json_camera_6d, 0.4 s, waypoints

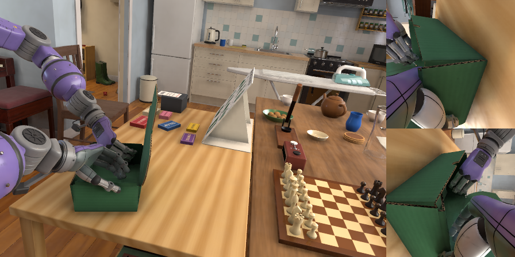R -180 126 663, 73 60 32, -7 -40 91, 29, tips 17 21 125, 15 68 123, 4 62 123, -12 65 122. L -202 86 867, 70 55 45, -19 -46 87, 4, tips 13 -37 123, 21 -55 124, 4 -55 124, -13 -55 122. Base. Camera 1230, 11 -92 -36
{"right": {"position": [-0.180, 0.126, 0.663], "rotation": [-0.680, 0.691, 0.247, -0.071, -0.397, 0.915], "gripper": 0.029, "thumb": [0.017, 0.021, 0.125], "index": [0.015, 0.068, 0.123], "middle": [0.004, 0.062, 0.123], "ring": [-0.012, 0.065, 0.122]}, "left": {"position": [-0.202, 0.086, 0.867], "rotation": [-0.684, 0.697, 0.216, -0.190, -0.457, 0.869], "gripper": 0.004, "thumb": [0.013, -0.037, 0.123], "index": [0.021, -0.055, 0.124], "middle": [0.004, -0.055, 0.124], "ring": [-0.013, -0.055, 0.122]}, "base": [0.000, 0.000, 0.000]}

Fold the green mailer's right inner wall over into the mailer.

{"right": {"position": [-0.177, 0.128, 0.664], "rotation": [-0.683, 0.687, 0.247, -0.069, -0.397, 0.915], "gripper": 0.012, "thumb": [0.018, 0.055, 0.113], "index": [0.020, 0.051, 0.120], "middle": [0.005, 0.060, 0.123], "ring": [-0.012, 0.063, 0.122]}, "left": {"position": [-0.200, 0.089, 0.869], "rotation": [-0.684, 0.697, 0.216, -0.190, -0.457, 0.869], "gripper": 0.000, "thumb": [0.019, -0.069, 0.107], "index": [0.020, -0.044, 0.119], "middle": [0.004, -0.046, 0.120], "ring": [-0.012, -0.052, 0.120]}, "base": [0.000, 0.000, 0.000]}
